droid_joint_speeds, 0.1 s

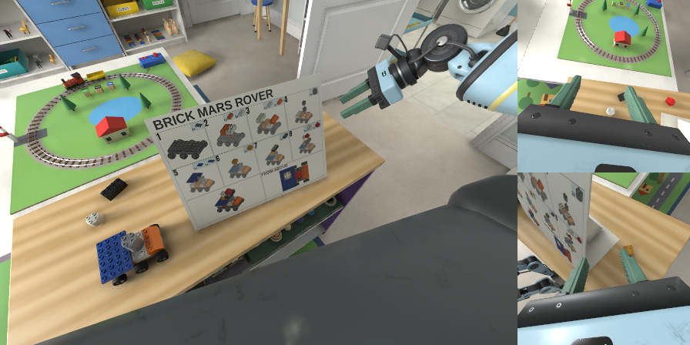R joints 96 73 -71 89 -63 62 -54, 553 -384 191, 32 59 -74, 88 -48 -1, 53. L joints 76 82 -44 129 -129 71 59, 515 415 262, 73 13 -67, 18 -98 1, 74. Torso joints 410. Base. Camera 180 -21 545, 54 -17 -82, -30 -95 0

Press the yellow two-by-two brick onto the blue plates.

[-0.06, -0.60, 0.00, -0.95, -0.07, 0.08, -0.39, 0.51, 0.00, 0.02, 0.00, 0.01, 0.00, -0.01, 0.01, 0.33, 0.000, 0.000, 0.000, 0.00]
